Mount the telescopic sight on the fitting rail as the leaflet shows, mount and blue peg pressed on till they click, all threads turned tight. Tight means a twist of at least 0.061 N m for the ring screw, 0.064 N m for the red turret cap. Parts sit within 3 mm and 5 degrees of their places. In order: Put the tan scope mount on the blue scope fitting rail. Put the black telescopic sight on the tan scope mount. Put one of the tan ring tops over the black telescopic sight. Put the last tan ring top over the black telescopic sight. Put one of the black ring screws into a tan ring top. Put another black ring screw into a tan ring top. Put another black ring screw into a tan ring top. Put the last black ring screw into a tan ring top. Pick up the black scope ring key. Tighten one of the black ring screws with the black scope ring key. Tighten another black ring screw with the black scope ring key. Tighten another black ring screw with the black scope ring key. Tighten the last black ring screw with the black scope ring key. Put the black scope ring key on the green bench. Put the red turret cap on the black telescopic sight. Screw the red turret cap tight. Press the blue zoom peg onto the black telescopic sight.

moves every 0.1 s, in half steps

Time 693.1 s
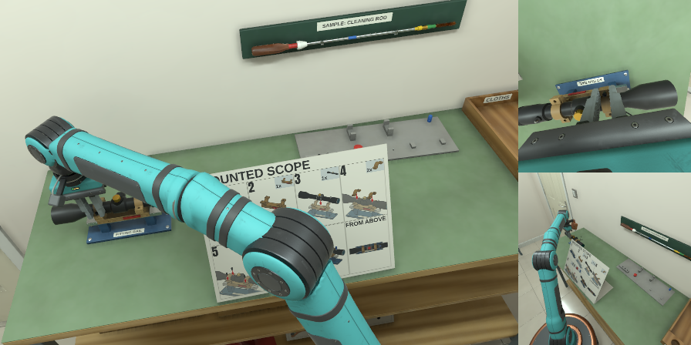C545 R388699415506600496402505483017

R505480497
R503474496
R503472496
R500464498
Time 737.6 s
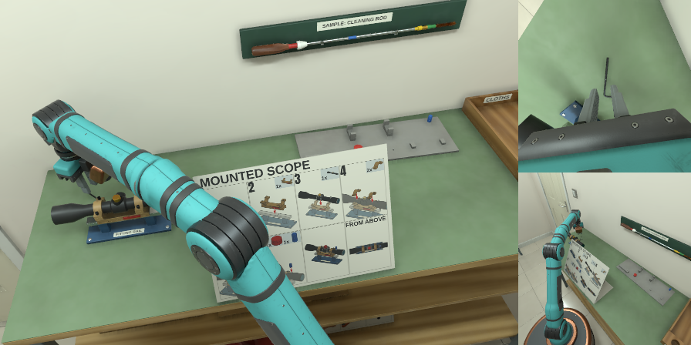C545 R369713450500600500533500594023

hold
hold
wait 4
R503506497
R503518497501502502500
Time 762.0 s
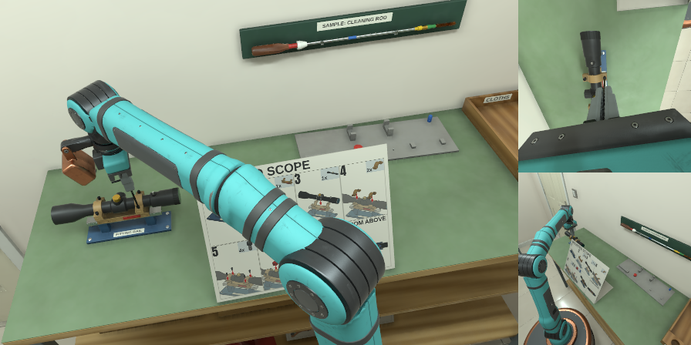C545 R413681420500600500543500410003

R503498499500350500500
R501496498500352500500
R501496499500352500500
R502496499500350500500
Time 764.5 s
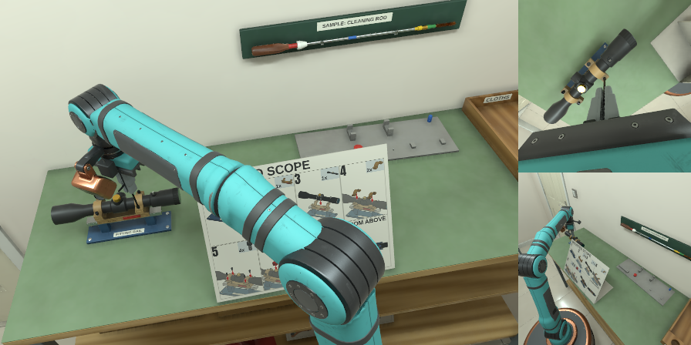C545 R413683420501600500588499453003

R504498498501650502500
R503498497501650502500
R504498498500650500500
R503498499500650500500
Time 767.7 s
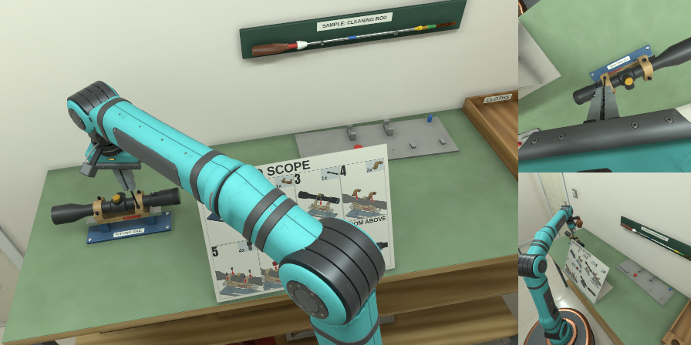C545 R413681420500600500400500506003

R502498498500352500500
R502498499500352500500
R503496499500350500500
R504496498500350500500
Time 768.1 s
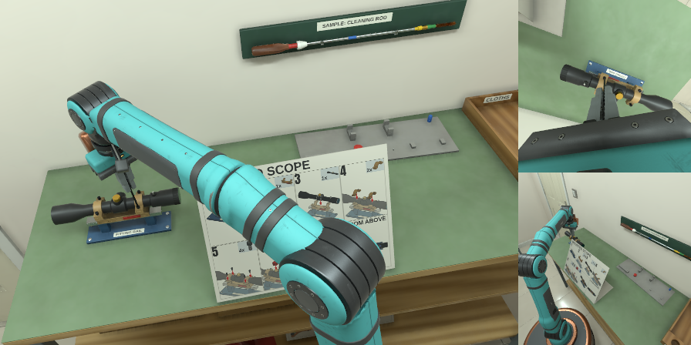C545 R413681420500600500435500424003

R503496497500350500500
R504496498500350500500
R502496499500350500500
R502498500498350500500
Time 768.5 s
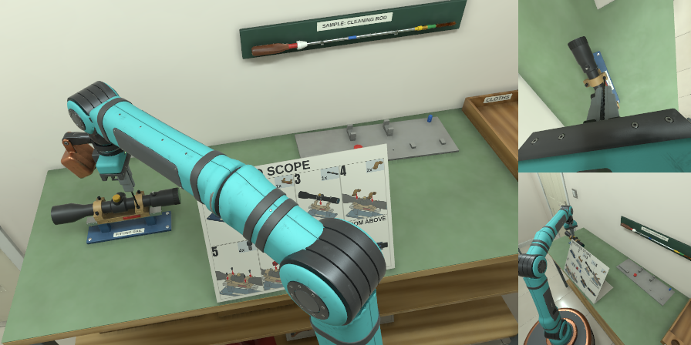C545 R413681420500600500511500401003

R502498498498350500500
R503498499500350500500
R504496498500350500500
R503496497500350500500
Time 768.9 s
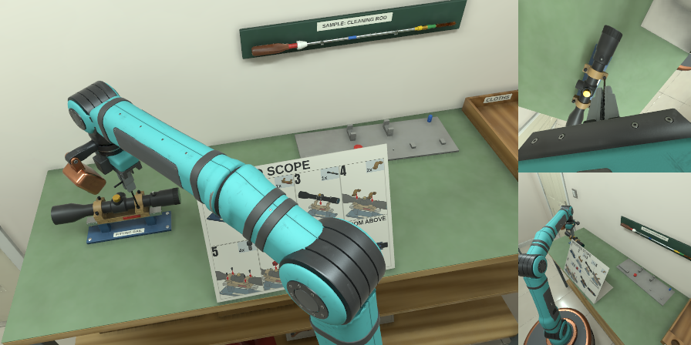C545 R413681420500600500580500440003

R502496499500352500500
R502498499500352500500
R502498500500360500500
R502498498500374500500
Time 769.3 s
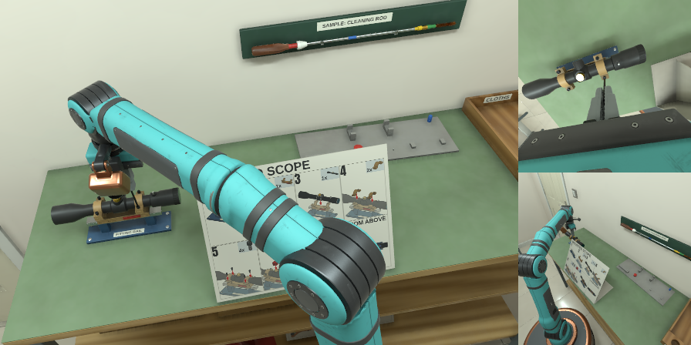C545 R413681420500600500600500507003

R502500498500408500500
R503504499
R503506499
R504508498
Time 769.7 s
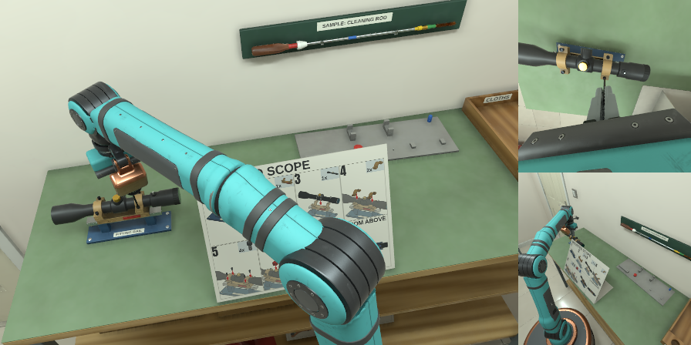C545 R413682420500600500585500553003

R502506497
R502504497502498501500
hold
hold
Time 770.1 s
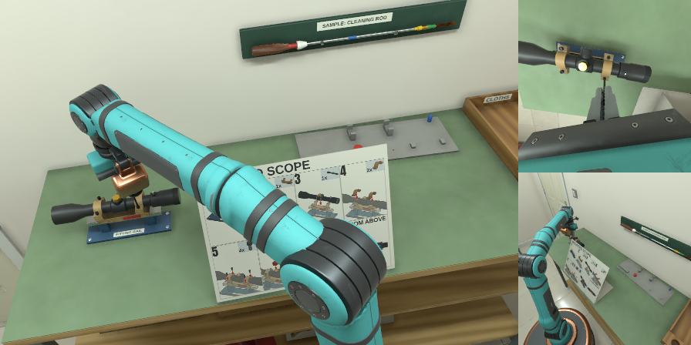C545 R413683420500600500584500554003

hold
hold
hold
R503498499500534500500
R503498499500570500500
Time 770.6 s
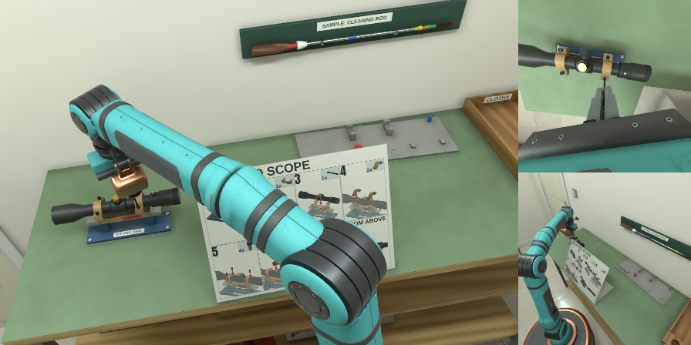C545 R413683420500600500588500548003

R503498499500606500500
R503498499500628500500
R502498499500640500500
R502498498500646500500
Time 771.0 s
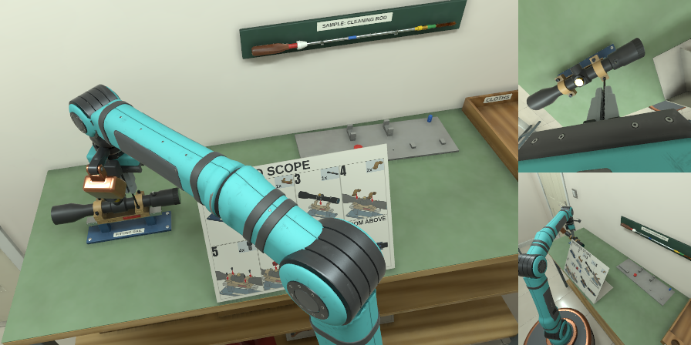C545 R413683420500600500598500481003

R502498498500648500500
R503498497500650500500
R504498498500650500500
R503498497500650500500
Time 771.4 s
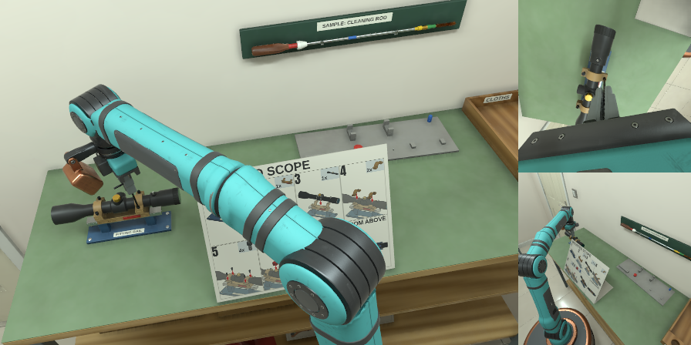C545 R413683420500600500562500422003

R504498498501650498500
R503498499501650498500
R502498499501650498500
R502498498500650500500
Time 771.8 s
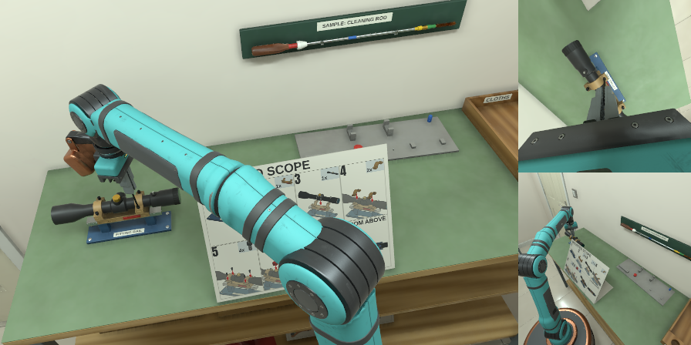C545 R413683420500600500475500403003

R504498497500650500500
R503498497500650500500
R503498498500650500500
R503498497500650500500
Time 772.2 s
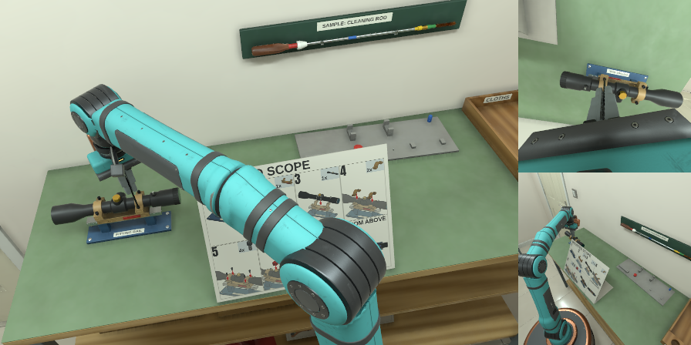C545 R413683420500600500412499452003

R504498498501650498500
R503498499501650498500
R502498498500650498500
R502498498500650500500
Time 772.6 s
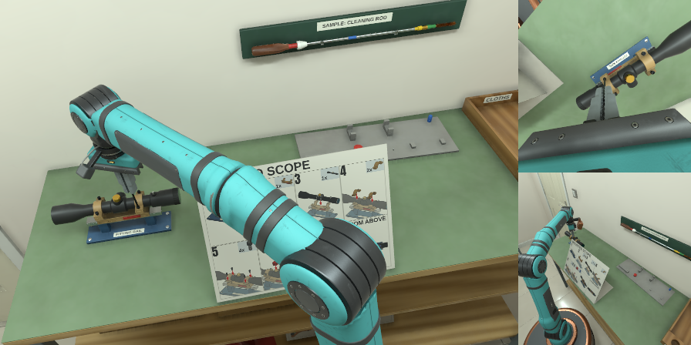C545 R413683420500600500405500532003

R502498498500650500500
R504498498500650500500
R503498498500648500500
R504498498500638500500
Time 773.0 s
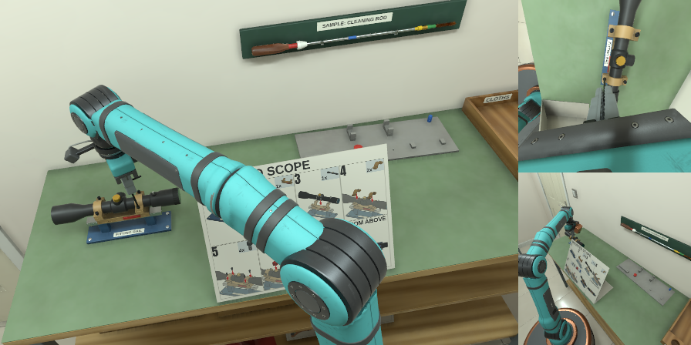C545 R413683420500600500449500586003

R504496498500622500500
R503490499498586499500
R502482498498546500500
R502482498500492500500
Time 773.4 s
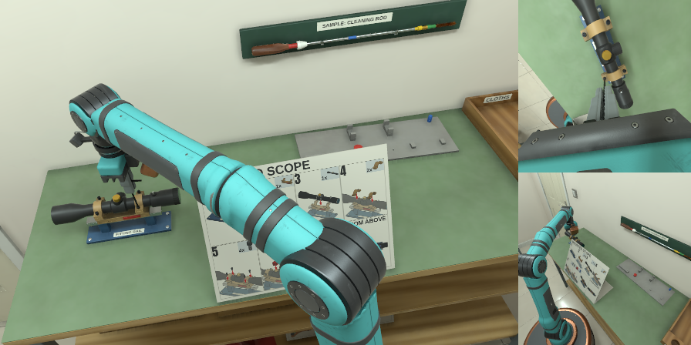C545 R413682420500600500502500600003

R502486498500444500500
R502492498500402500500
R502496498500374500500
R502496498500360500500
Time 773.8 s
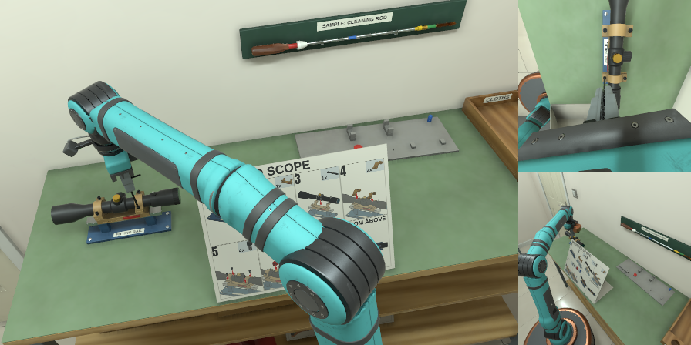C545 R413682420500600500461500592003

R503496499502354501500
R503496499502352501500
R501496499501350501500
R503496498500350500500
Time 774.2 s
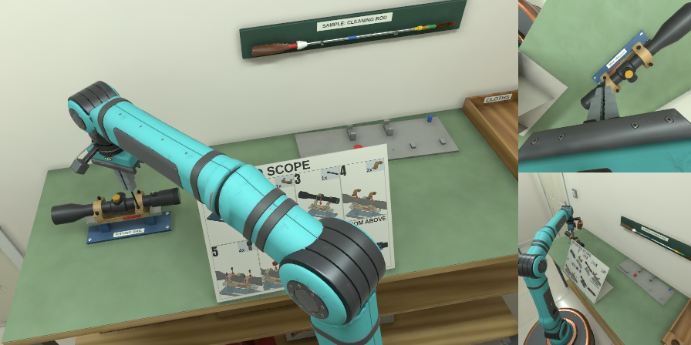C545 R413681420500600500403500526003

R503498497500350500500
R502498498500350500500
R502498498500350500500
R502496499500352500500
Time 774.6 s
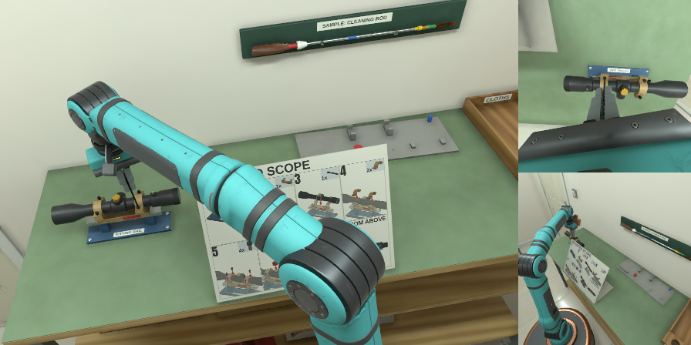C545 R413682420500600500415500447003

R504496497499352502500
R502496497499350502500
R503496497498350501500
R502498499500350500500
